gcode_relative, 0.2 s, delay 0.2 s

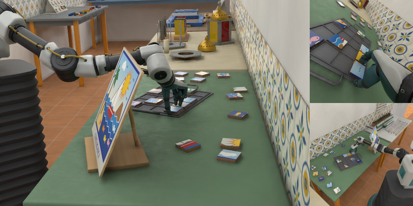R 513 -586 827, 11 6 -99, 88 45 13, 63, tips 14 7 124, 24 86 126, 6 85 126, -10 41 58, -21 40 53. Base. Camera -378 -1841 1341, 52 80 -31, 83 -55 -4

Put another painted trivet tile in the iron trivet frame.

G91 G1 X0.2 Y2.4 Z12.9 A-0.2 B0.2 C0.3 S65.0
M100 (index) -1.0 0.2 0.0
M100 (middle) 0.0 -1.5 -0.1
